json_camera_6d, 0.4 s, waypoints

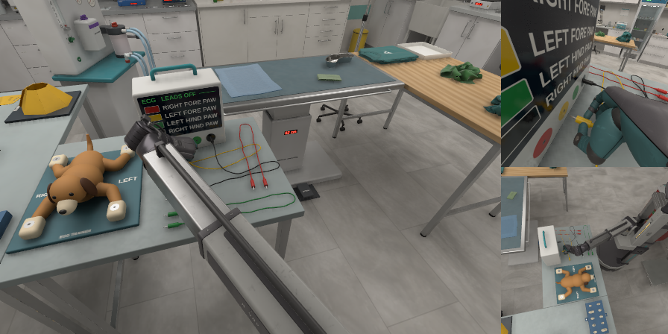R -242 -49 890, -22 34 91, 93 -20 30, 0, tips 19 36 104, 19 58 104, 7 33 71, -8 29 64, -17 31 57. Base. Camera 1437, 0 -74 -67
{"arm": {"position": [-0.242, -0.049, 0.890], "rotation": [-0.281, -0.920, 0.274, 0.933, -0.196, 0.301], "gripper": 0.000, "thumb": [0.019, 0.036, 0.104], "index": [0.019, 0.058, 0.104], "middle": [0.007, 0.033, 0.071], "ring": [-0.008, 0.029, 0.064], "little": [-0.017, 0.031, 0.057]}, "base": [0.000, 0.000, 0.000]}

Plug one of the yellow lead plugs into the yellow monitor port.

{"arm": {"position": [-0.242, -0.051, 0.890], "rotation": [-0.291, -0.914, 0.283, 0.932, -0.204, 0.301], "gripper": 0.001, "thumb": [0.019, 0.040, 0.102], "index": [0.020, 0.053, 0.101], "middle": [0.007, 0.033, 0.071], "ring": [-0.008, 0.029, 0.063], "little": [-0.016, 0.031, 0.058]}, "base": [0.000, 0.000, 0.000]}
